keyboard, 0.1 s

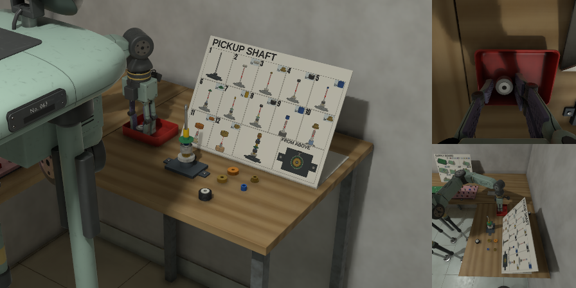R -195 927 1775, 0 100 0, 83 0 -56, 42. Base. Camera 953, 1 48 88, 100 -1 0

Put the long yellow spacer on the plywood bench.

> r7 x1
